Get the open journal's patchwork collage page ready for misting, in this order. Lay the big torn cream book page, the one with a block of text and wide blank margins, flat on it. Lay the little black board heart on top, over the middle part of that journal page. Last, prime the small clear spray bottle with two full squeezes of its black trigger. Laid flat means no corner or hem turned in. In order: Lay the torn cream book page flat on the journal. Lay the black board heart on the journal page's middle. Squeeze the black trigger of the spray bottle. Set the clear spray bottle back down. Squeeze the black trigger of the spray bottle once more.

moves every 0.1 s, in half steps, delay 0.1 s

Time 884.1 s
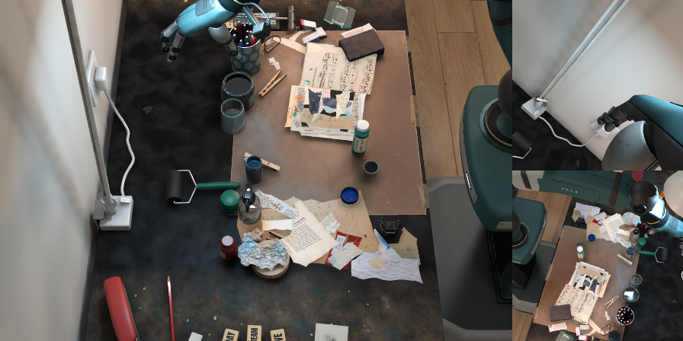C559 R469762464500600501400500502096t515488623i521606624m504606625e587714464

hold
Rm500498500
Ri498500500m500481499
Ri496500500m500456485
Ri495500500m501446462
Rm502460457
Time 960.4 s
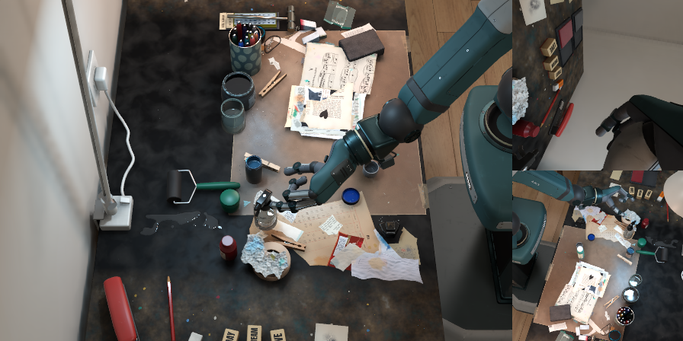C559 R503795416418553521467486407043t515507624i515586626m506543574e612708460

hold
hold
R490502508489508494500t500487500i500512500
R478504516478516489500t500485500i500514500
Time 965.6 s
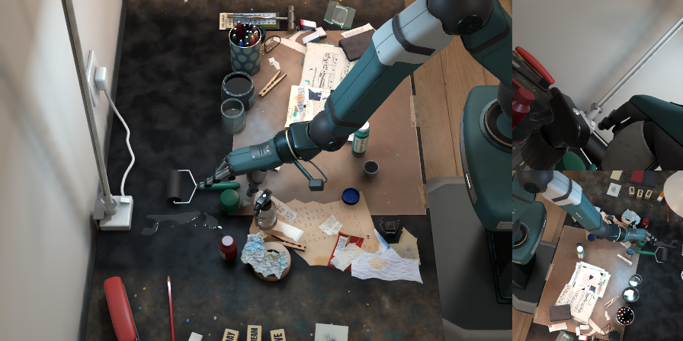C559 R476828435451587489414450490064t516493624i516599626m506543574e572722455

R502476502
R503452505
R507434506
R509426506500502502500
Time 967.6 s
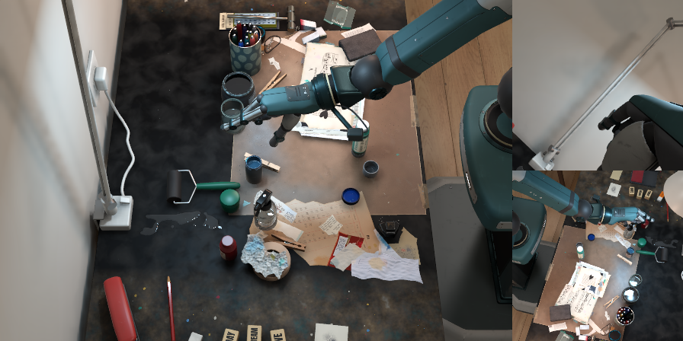C559 R489786439440579488421439492064t516493624i516599626m506543574e611708462

hold
hold
hold
hold
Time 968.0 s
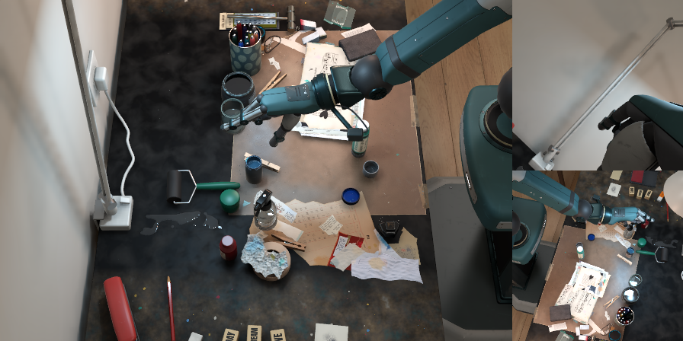C559 R489786439440579488421439492064t516493624i516599626m506543574e611708462

hold
hold
hold
hold
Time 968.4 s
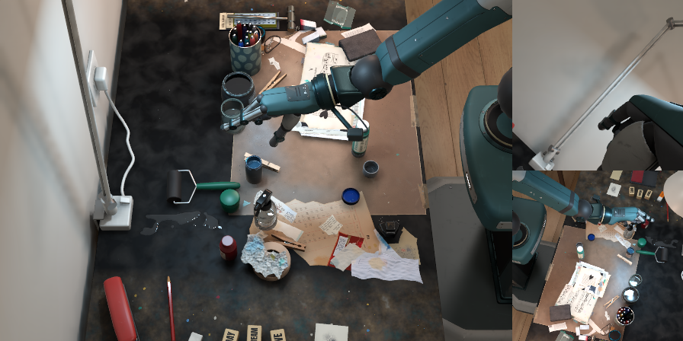C559 R489786439440579488421439492064t516493624i516599626m506543574e611708462

done
